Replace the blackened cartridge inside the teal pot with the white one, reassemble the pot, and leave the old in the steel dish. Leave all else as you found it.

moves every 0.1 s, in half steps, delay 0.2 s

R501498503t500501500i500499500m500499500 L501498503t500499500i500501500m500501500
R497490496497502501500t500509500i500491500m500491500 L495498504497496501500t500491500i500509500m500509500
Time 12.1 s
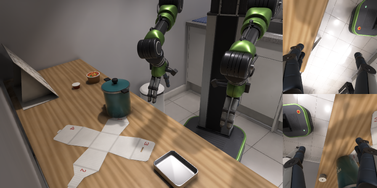C531 R514620461500600500443500418126t500425646i512574647m488574647e534535522 L576620413500600500557500582126t500575645i512426647m488426647e612534465

R490478485495504502500t500512500i500488500m500488500 L486500506494490503500t500488500i500512500m500512500
R477460470490510502500t500511500i500489500m500489500 L468502510489476508500t500489500i500511500m500511500
R464444456486516504500t500510499i500490499m500490499 L449504516482460513500t500489500i500511500m500511500
R448428448482524504500t500511500i500489500m500489500 L433502524482446518500t500489500i500511500m500511500
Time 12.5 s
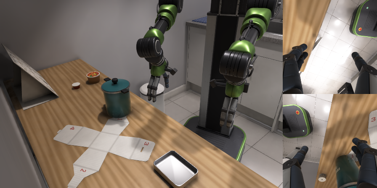C531 R512617458499600498441498419109t500436646i512562647m488562647e534534522 L573621413498600497552503585110t500564646i512437647m488437647e612535467

R438416447479532505500t500511500i500489500m500489500 L426496533483438520500t500489500i500511500m500511500
R426410452478542502500t500512500i500488500m500488500 L425488544489434521500t500489500i500511500m500511500
R418406462478550500500t500511500i500489500m500489500 L426484554495432522500t500489500i500511500m500511500
R414410482478558495500t500511500i500489500m500489500 L433476564504430522500t500489500i500511500m500511500
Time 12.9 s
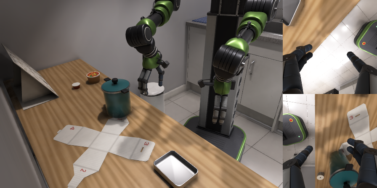C531 R501604448495599487428488432084t500449646i512550647m488550647e529531521 L561621417491598485518517597085t500552646i512450647m488450647e615542475

R414420505480566492500t500511500i500488500m500488500 L437472573513430523500t500489500i500511500m500511500
R422438533483570484500t500512500i500488500m500488500 L441464582520432522500t500489500i500512500m500512500
R435460559488570480500t500512500i500488500m500488500 L445460591527436521500t500488500i500512500m500512500
R455482582492568473500t500512500i500489500m500489500 L451452598533440519500t500488500i500512500m500512500
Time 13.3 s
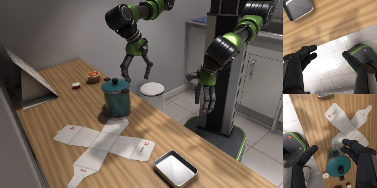C531 R486589446493597477407485466057t500462646i512536647m488536647e522533526 L548616429485598485474511596059t500539646i512463647m488463647e619549485

R476502602497568467500t500507498i500494499m500494499 L457448604540444519500t500495499i500504499m500504499
R496516615502564462500t500504500i500496500m500496500 L463444605543450518500t500487496i500511497m500511497
R517526622503560459500t500507499i500495499m500495499 L468440605546456515500t500495499i500504499m500504499
R535528622507556456500t500514496i500489497m500489497 L474438601545462513500t500488497i500509498m500509498
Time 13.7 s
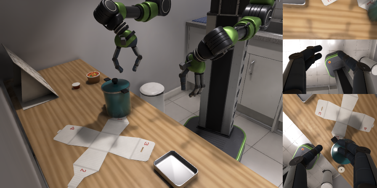C531 R480588463501597476400503508037t500473645i512527646m488527646e521542541 L540608447477597500442487581038t500527645i512473646m488473646e624554494

R550528621508552455500t500503499i500497499m500497499 L480438594545468513500t500503501i500498501m500498501
R558520614508546455500t500496501i500502501m500502501 L488448579538476509500t500504501i500498501m500498501
R564514606507540456500 L493462557529484506500t500506502
R559508585505532464500 L497476532518492505500
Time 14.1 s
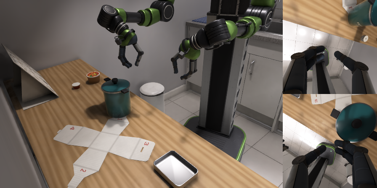C531 R488593484520595476413528540025t500479644i512522645m488522645e529553558 L535597465469593519429464560029t500523644i512477646m488477646e629557501

R547504561505522473500
R529500535502514483500 L503496504504498502500
R514498516502506492500t500499500 L502498501
hold
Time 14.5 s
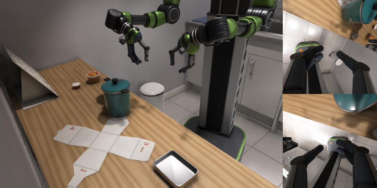C531 R496594496533591475427541554033t500475645i512525647m488525647e537557568 L534594469466591525428458554033t500526645i512475646m488475646e630557502

hold
hold
hold
hold
hold
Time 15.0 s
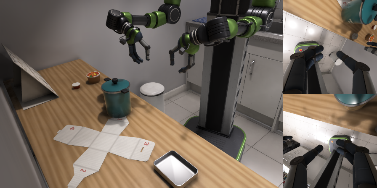C531 R497594497534591475427542555034t500474645i512525647m488525647e537557568 L534594469466591525427458554033t500526645i512475646m488475646e631558503

R504498502 L504498502
hold
hold
R504498502 L504498502
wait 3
B506501495
B515503487
B526505477
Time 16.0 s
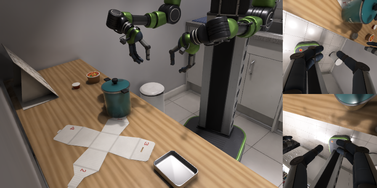C531 R497594497534591475427542555034t500474645i512525647m488525647e537558568 L534594469466591525427458554033t500526645i512475646m488475646e630558502

B535506470
B543507463
B549508459
B553509455
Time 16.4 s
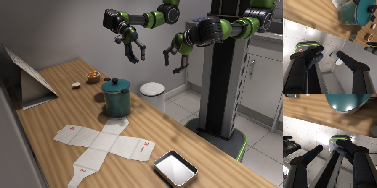C531 R488593496531591472431542559034t500474645i512525647m488525647e531557562 L523593465468591528431458559033t500526645i512475646m488475646e619558488

B554509453
B553508453
B551508456
B546507460
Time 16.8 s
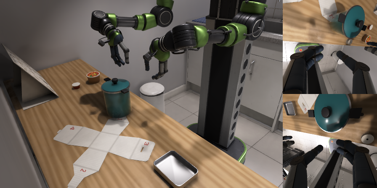C531 R468594492528591469440542568034t500474645i512525647m488525647e521558553 L499594457472591532440458568033t500526645i512475646m488475646e598558469

B540507465
B532505472
B522504481
B512502490
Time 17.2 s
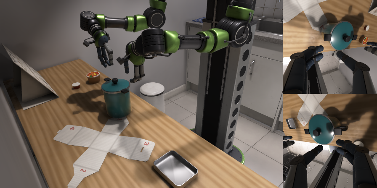C531 R452594492524591466448542574034t500474645i512525647m488525647e513558547 L479594454476591535448458574033t500526645i512475646m488475646e580558455

hold
L508496503
hold
hold
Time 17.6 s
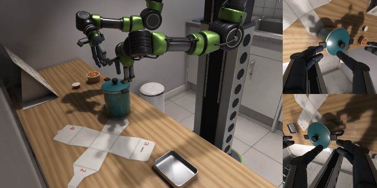C531 R449594493523591465450542576034t500474645i512525647m488525647e511558547 L474594454477591535450458576033t500526645i512475646m488475646e577558453

hold
hold
hold
hold
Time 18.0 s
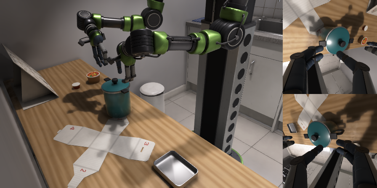C531 R449594493523591465450542576034t500474645i512525647m488525647e511557546 L475594454477591535450458575033t500526645i512475646m488475646e576558453

hold
R506510499500498500500 L506510503500498500500
R505528493500496500500 L506528501500496500500
R506556485500492500500 L510558501500494500500
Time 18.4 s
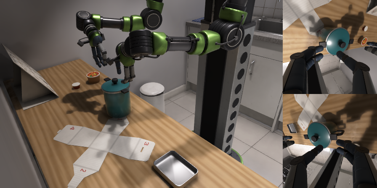C531 R449594493523591465450542576034t500474645i512525647m488525647e511558546 L474594454477591535450458575033t500526645i512475646m488475646e577558453

R509574481500492500500 L512576502500492500500
R508572485500494500500 L512574502
R507554491 L508554503
R509528493 L501528506
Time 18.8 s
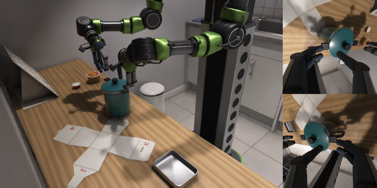C531 R450604491525591466447542574034t500474645i512525647m488525647e510557545 L476604454476591535447458573033t500526645i512475646m488475646e579558454

R512512489500500502500 L496512512
R512502489 L492502513
R510498489 L494498511
L497498506
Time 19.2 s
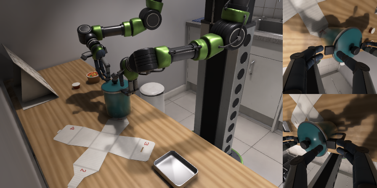C531 R451610489525591466446542573034t500474645i512525647m488525647e510557545 L475610456475591534446458573033t500526645i512475646m488475646e579558455

L499498504
L500498502500500502500i500502500m500502500
Ri500497499m500497499 Li500503500m500503500
Ri500496499m500496499
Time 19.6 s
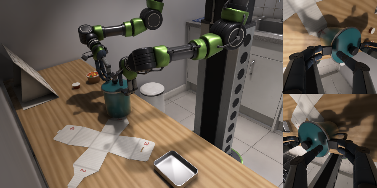C531 R451609488524591466446542573037t500474645i512528647m488527647e511557545 L475609456475591534446458573036t500526645i512473646m488473646e579558455

R504498499 L500498502i500504500m500504500
R504488499i500495499m500496499 L500488502
R504472499m500495499 L502472502i500505500m500505500
R506454497i500494499 L502454502
R509442493 L506442499i500506499m500506499
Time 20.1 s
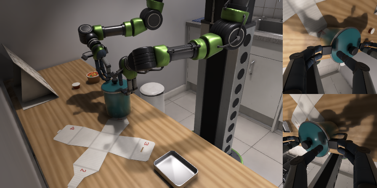C531 R451608488524591466446542573036t500474645i512527647m488527647e511557545 L475608456475591534446458573037t500526645i512472647m488472647e579558455

R525442481m500494499 L520442487i500506499m500506499
R541452467i500493499 L538452471i500507499m500507499
R566476445m500493499 L561476450
R585498429i500493499 L580498432i500508498m500508498
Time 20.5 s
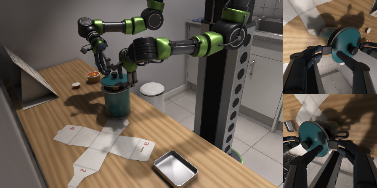C531 R454599486524591466446542573036t500474645i512527647m488527647e513558545 L477599454475591533446458573036t500526645i512473648m488473647e581559455

R596512417i500492499m500493499 L592512422
R601518413 L596516419i500508498m500508498
R603518411 L598518419i500508498m500508498
R603518413m500492498 L598520419
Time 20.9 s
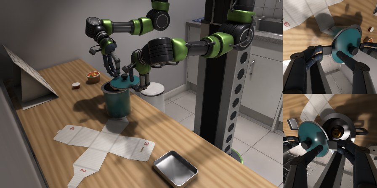C531 R469600473524591467446541574036t500474645i512527647m488527647e522560545 L492600441475591534446458573035t500526645i512474647m488474647e589560455

R601518413i500491498 L598522419m500508498
R601522413 L596522419i500508498
R601528413 L596528420m500508498
R599536415 L594538422
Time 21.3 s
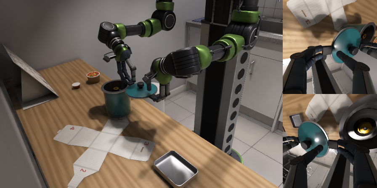C531 R485604458524591467446541574035t500474645i512526647m488526647e528561546 L509603426474591534447458573035t500526645i512474647m488474647e593561456

R596548419i500491497m500492498 L591550426
R591558424 L584560431
R585572429 L577574438
R573586438i500491498m500492499 L568586445
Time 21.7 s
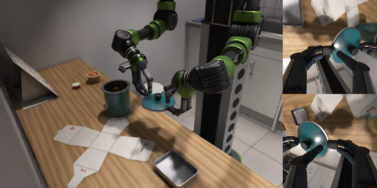C531 R502612444524591467446541574035t500474645i512526646m488525646e530561544 L525612412474590534447457573034t500526645i512474647m488474646e594560453

R560600450 L554602457
R544608462 L541610469i500508497m500509498
R528600476 L524604485
R516584486i500491498 L513588496i500508498
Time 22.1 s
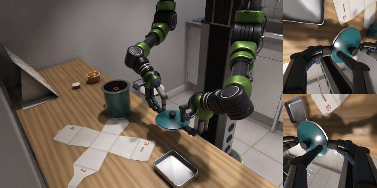C531 R512629435524591467446541574034t500474645i512525646m488525647e528560539 L535628402474590534447457573034t500526645i512475646m488474646e592559446

R509560493 L503564505
R506540499 L501542508
R502518498 L501522510
R502506498 Lm500509499
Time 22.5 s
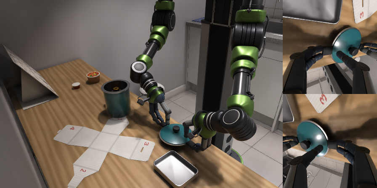C531 R514642433524591467446541573034t500474645i512525646m488525647e526559533 L537641401475591534447458573034t500526645i512475646m488475646e590558439

Ri500491499
Ri500491499 Li500508499
hold
R502498498 L499500506
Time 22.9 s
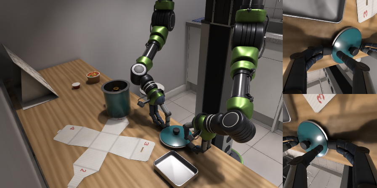C531 R514643433524591467446541574033t500474645i512524647m488524647e526558533 L537643401475591533446458573034t500526645i512475647m488475647e590558439

R497498506i500492499 L504498499
R490496515m500494499 L512496489
R487492518i500494499m500495499 L514492484
R487486518m500498499 L514486484i500503499m500504498
R492476515i500504500m500504500 L512476489493500505500i500496501m500496500
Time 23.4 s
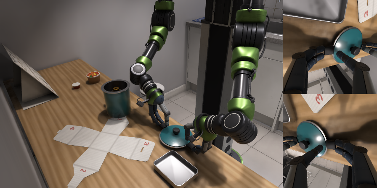C531 R512642435524591466446542573028t500474645i512518646m488519646e526559534 L539642399475591534447458573027t500526645i512481645m488482646e590557437

R492464515i500507501m500506501 L506466497486500510500i500493501m500493501
R485440524494504497500 L496458512479508519500
R476422543491510493500 L485456522470518524500m500495501
R464406558483518490500 L475462533458536528500
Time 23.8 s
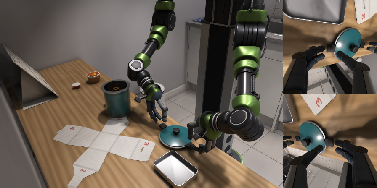C531 R510637438525591465447542573032t500474645i512523646m488523646e528560539 L540638397470591528450460576032t500526645i512477646m488477646e593559443

R458402569480522487500i500501500m500501500 L468470540447554529500
R453400574476524487500 L462476543448564523500
R453400574474526486500 L460476543452568513500
R454400572474526486500 L460476543455566506500
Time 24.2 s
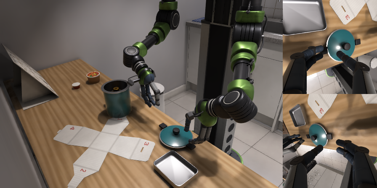C531 R503620448526584452459554573034t500474645i512525647m488525646e535561552 L534632403460591512480478596034t500526645i512475646m488475646e596561454

R454402572473526488500 L460476541455566502500
R451406576471526490500 L460478543455564502500
R450414582471528490500 L460476541455564502500
R443436591471528492500 L462476543455562502500
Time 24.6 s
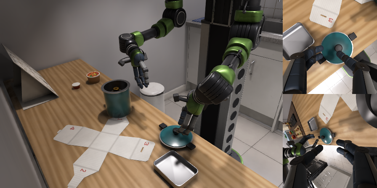C531 R495602461523573436475568569034t500474645i512525647m488525646e546560560 L527628410461592503520506598034t500526645i512475646m488475646e597561459

R438464600471526492500 L462476543456562500500
R433500604471526494500 L462478543458560498500
R433530604470526496500 L460478541458560496500
R434552600470528496500 L460478541458560494500
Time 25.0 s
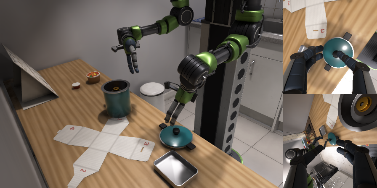C531 R484594477515559421489581558034t500474645i512525647m488525646e554559559 L520624417460591492555531578034t500526645i512475646m488475646e599561462

R436562598472528498500 L460476541458560494500
R438564594472526498500 L462476543461560492500
R445562587476524501500 L462476543463562491500
R456548569480520501500 L462476541463562489500
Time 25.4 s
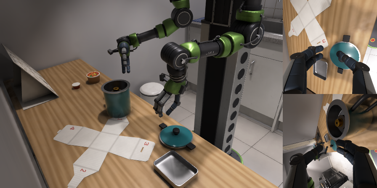C531 R472603494502544410499590544034t500474645i512525647m488525646e550560553 L512620424459590484579543543034t500526645i512475646m488475646e599561462

R471534548488514500500 L462476541465562489500
R484518526494508501500 L462478541465562489500
L462478539467564487500
L462478539470566484500
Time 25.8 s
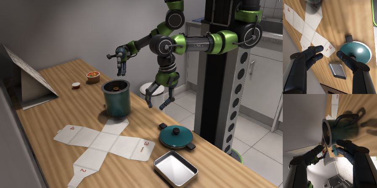C531 R466610504493534406503594534034t500474645i512525647m488525646e542561551 L505616431459589480591542500034t500526645i512475646m488475646e597561462

L462476539472566482500
L460476539475568478500
L460476539477568477500
L460476539479570475500
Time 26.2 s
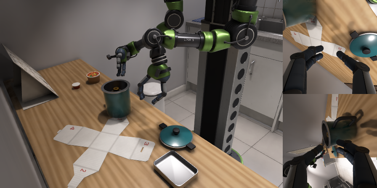C531 R465610504492534406502594534034t500474645i512525647m488525646e542561551 L498612438460590481585529457034t500526645i512475646m488475646e591561462

L460478539481572475500
L460478539484572473500
L460478539488574472500
L460480541490574472500
